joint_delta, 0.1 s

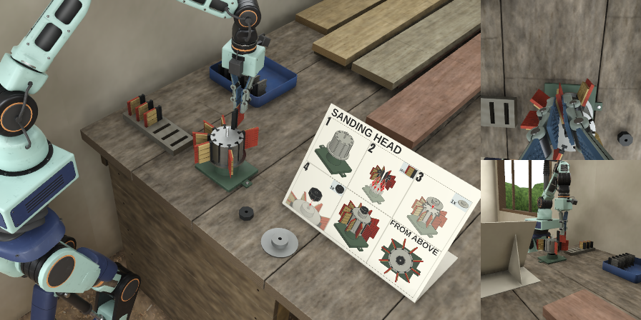R joints 17 42 -32 79 25 66 -56, 493 -340 186, 1 3 -100, 6 -100 -3, 8. Torso joints 365. Base. Camera -578 -928 1105, 65 35 -68, 50 -87 3

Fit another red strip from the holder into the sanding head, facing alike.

R500502501501501497500492 B500500500
